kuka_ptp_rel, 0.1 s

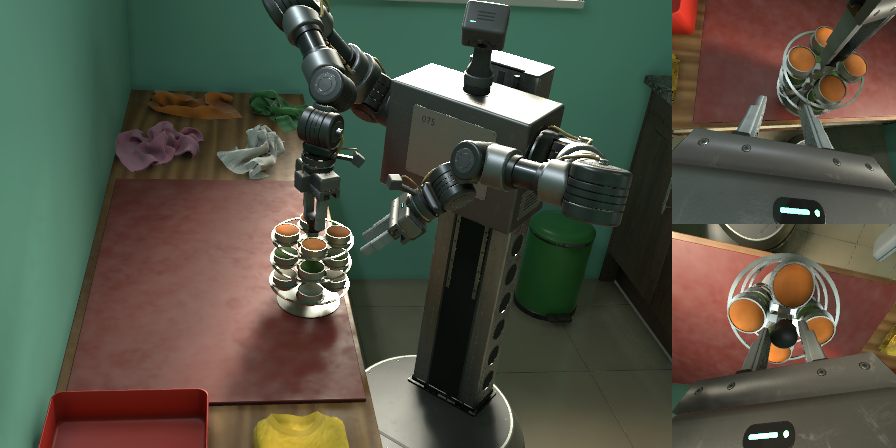R joints 138 11 -129 115 -47 32 -148, 459 -119 218, 0 0 -100, 38 93 0, 39. L joints 111 30 -97 134 -50 -18 -44, 458 21 221, 37 -60 -71, -85 -53 0, 48. Torso joints 660. Base. Camera 1662 794 1083, -71 -50 -50, -61 79 8

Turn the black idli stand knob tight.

R: PTP_REL {A1 -0.06, A2 -0.02, A3 -0.05, A4 -0.09, A5 0.00, A6 0.00, A7 -0.07}
R: GRIP(36.1)
L: PTP_REL {A1 -0.02, A2 0.00, A3 0.00, A4 -0.05, A5 0.01, A6 0.02, A7 -0.04}
